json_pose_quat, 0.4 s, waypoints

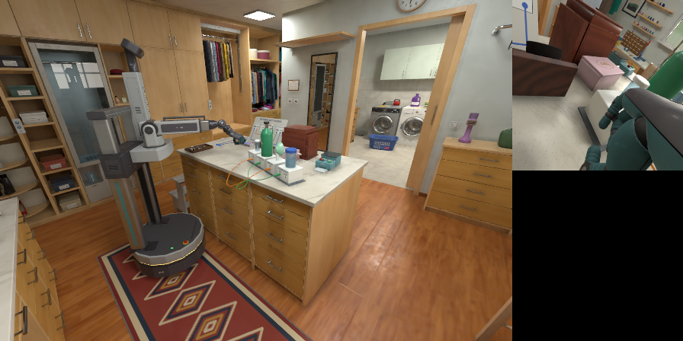R 703 100 998, 18 12 -98, 92 -37 13, 10, tips 17 27 104, 17 69 105, 6 36 86, -9 31 78, -18 32 70. Base. Camera 686 -1610 1475, 7 92 -39, 100 -9 -3
{"arm": {"position": [0.703, 0.100, 0.998], "rotation": [0.003, 0.822, 0.560, 0.108], "gripper": 0.010, "thumb": [0.017, 0.027, 0.104], "index": [0.017, 0.069, 0.105], "middle": [0.006, 0.036, 0.086], "ring": [-0.009, 0.031, 0.078], "little": [-0.018, 0.032, 0.070]}, "base": [0.000, 0.000, 0.000]}

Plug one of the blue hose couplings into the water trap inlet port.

{"arm": {"position": [0.678, 0.228, 0.996], "rotation": [0.002, 0.658, 0.747, 0.096], "thumb": [0.018, 0.026, 0.104], "index": [0.017, 0.068, 0.105], "ring": [-0.009, 0.031, 0.077], "little": [-0.017, 0.032, 0.070]}}
